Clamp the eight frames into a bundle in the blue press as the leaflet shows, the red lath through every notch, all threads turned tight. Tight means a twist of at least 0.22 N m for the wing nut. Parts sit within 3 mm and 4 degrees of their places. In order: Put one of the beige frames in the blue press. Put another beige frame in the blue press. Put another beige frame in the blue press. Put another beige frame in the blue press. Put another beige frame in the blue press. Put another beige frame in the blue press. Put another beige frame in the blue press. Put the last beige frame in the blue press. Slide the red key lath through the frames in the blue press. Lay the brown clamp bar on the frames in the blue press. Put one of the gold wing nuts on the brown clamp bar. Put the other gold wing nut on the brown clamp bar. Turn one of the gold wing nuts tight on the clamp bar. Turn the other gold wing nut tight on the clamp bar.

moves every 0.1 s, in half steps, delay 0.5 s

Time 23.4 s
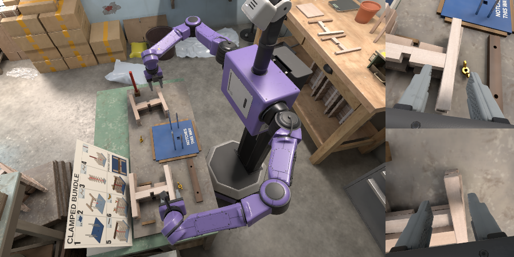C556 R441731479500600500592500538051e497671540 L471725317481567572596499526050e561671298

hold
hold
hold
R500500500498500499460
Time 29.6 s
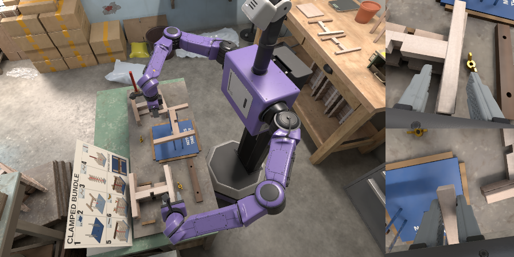C556 R448719418500600500480500598022e469662499 L471737318481567572597500525050e559676299

R500572500e499542496
R500568500
R500556500 L500494500
R500544500 L500486500
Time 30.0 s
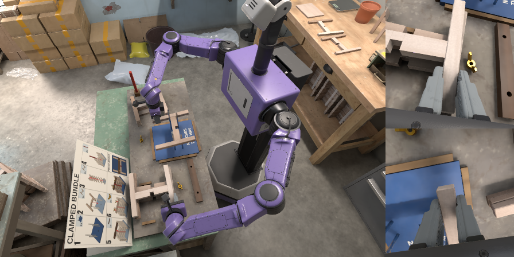C556 R448732418500600500480500598022e469668499 L471737318481567572597500525021e559676299

R500528500 L500470500
R500516500 L500456500
L500448500501502502500
R502506501501500498520 L500448500
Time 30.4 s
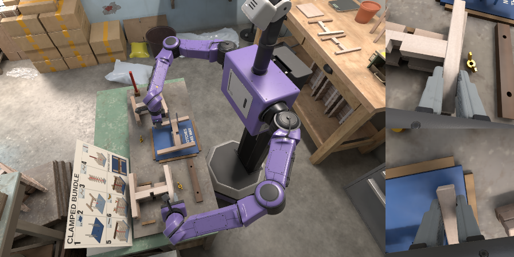C556 R448745418500600500480500598022e468675498 L471737318481567572597500525021e559676299

L498460499
L498472499
L499484502
hold
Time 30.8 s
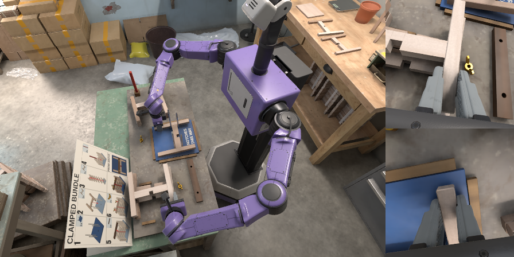C556 R448750418499600499480500598022e468678498 L471732318481567572597500525021e560674299

hold
hold
hold
hold
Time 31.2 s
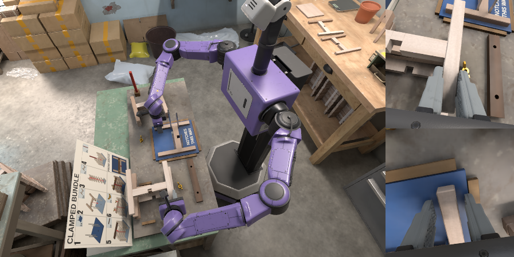C556 R448751418500600500479500598042e468678497 L471726318482567572597500524021e561672298

hold
R499492502 L501492511501494502500
R499484502 L501486525501486502500
R492470508497494503500 L503472549500472500500
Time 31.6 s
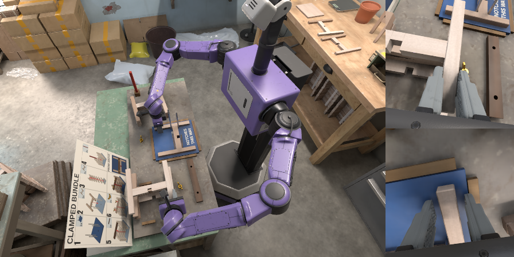C556 R448751418500600500479500598042e468678497 L471725318482567572597500524021e561671298

R486460515495486505500 L507460572500460500500
R472452528488472507500 L509446596500450500500
R465450538483462510508 L509440612501446502500
R460456549476450512500 L507438620501444502500
R462464556474444514500 L506440624502444501500
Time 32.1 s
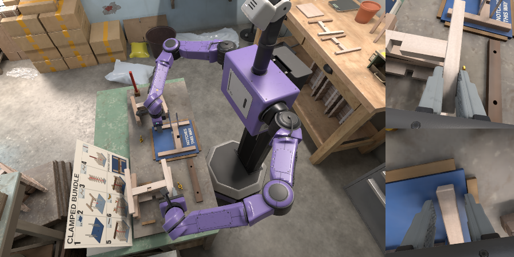C556 R448749418500600500479500598042e468678498 L471724321478567571596501530021e564671298

R469474560473442516500 L504444623502446501500
R479480561473442516500 L504448623504450501500
R490484561473442516500 L506454624504452501500
R495484563473440516500 L505458626502452501500
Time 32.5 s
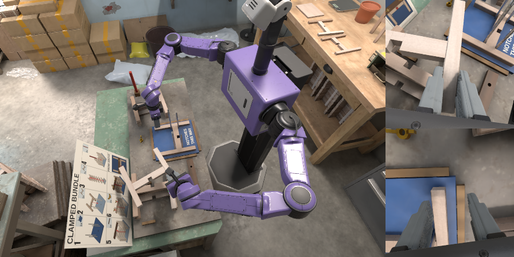C556 R443741423496600492462506592050e470674505 L472715337457567560582501558021e577669295

R503488565471440515500 L505462626502452501500e401438537
R506490570471440515500 L505468628502452501500e383434551
R511492573471440515500 L507474628502452501500e365430578
R515490575473438516500 L508478631501452502500
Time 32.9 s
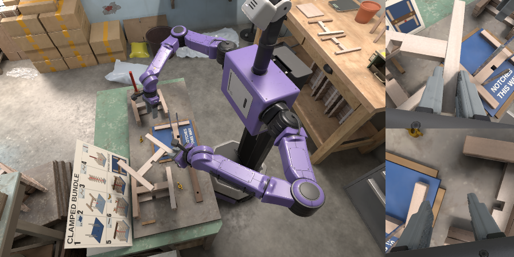C556 R437736433493596473431515571050e478674520 L473706359440567543558501581021e580663295

R518490579473438516500 L510486631501454502500
R519488582471438515500 L515494630501456502500
R522486589471440515500 L516502626499458502500
R522486589473442516500 L519510623499460502500
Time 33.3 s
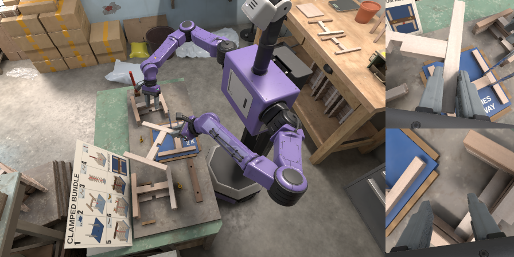C556 R438734445498589455409517538050e489674534 L474699382430568523532500595021e565652301

R519488582477450515500 L517516604499466502500
R515494568482458512500 L517522581500474500500
R511500544488472507500 L510518548500486500500
R506504522493484502500 L506514524500494500500
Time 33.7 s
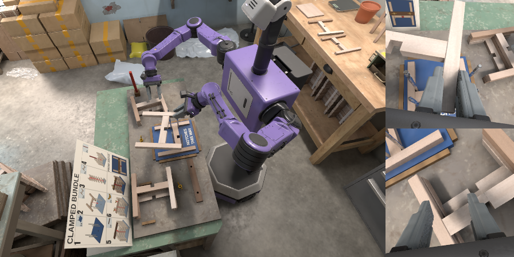C556 R441732460510580441401512500050e499674542 L475697405426567502502500600021e540638322

R504506507 L502508507
L502504501
hold
R500500500 L500500500498498499500
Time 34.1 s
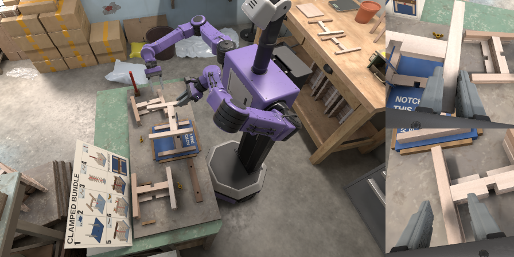C556 R444730474521573435405501470050e505674546 L478700423427567486481500598021e527633350

hold
hold
R500504500 L502498499
R500510500 L505500497
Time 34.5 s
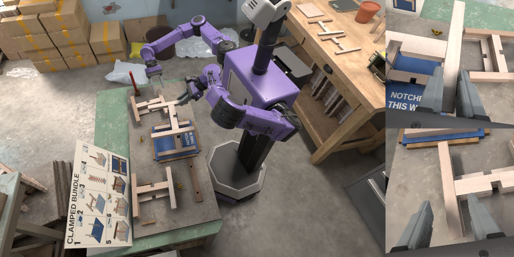C556 R444731476524572435406500466050e506674546 L478702425427567486480499598021e525633355

R502522501 L507504498
R501530498501500502500 L505510497498500501500
R501538498 L505518497
R500540500 L502524499
